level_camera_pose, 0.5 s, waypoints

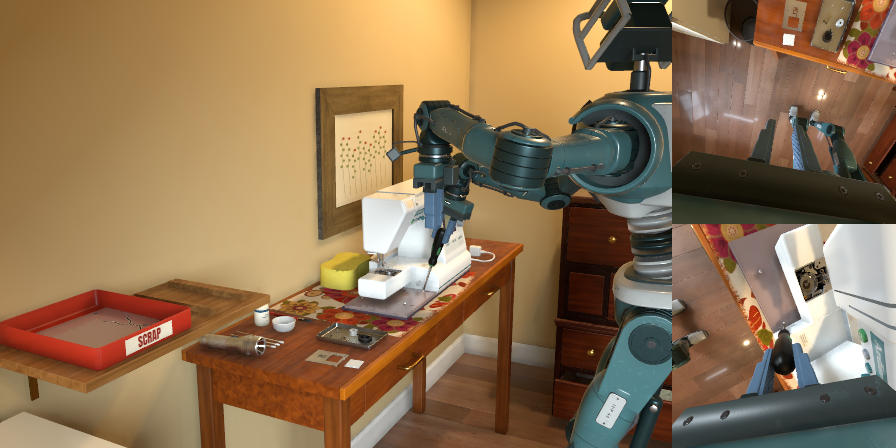R 282 435 1839, -25 95 18, -73 -30 61, 25. L 192 287 1350, 0 100 1, 49 0 87, 24. Base. Camera 1382, 0 21 98, 100 2 0
R571609710475595518427470561025 L548572587500600501549500587024 B500500500

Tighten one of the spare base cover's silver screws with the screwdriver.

R571608710476595517403477489000 L548572587500600501549500587025
